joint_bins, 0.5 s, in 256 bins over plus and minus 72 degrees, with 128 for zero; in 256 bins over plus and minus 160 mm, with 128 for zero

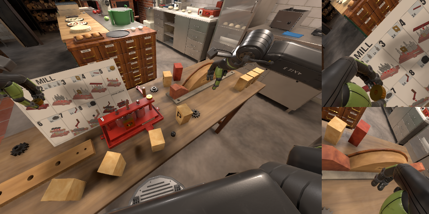R joints 124 76 -109 118 -108 77 -122, 457 -358 1006, 0 0 -100, 97 -26 0, 56, tips 15 11 124, 24 83 126, 6 82 125, -10 40 66, -21 39 59. L joints 105 76 -81 117 75 -85 48, 455 349 1044, 1 1 -100, -99 -15 -1, 22, tips 15 -28 124, 24 -64 126, 6 -65 125, -10 -42 56, -22 -42 51. Torso joints 351. Base. Camera 97 -18 1317, 64 -15 -75, -23 -97 0

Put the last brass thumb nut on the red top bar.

128 128 128 128 128 128 128 149 128 128 128 128 128 128 128 128 128 128 128 128 128 128 128 132 97 127 144 126 104 183 19 128 128 128 128 128 128 128 128 128 128 128 128 128 128 128 127 128 128 128
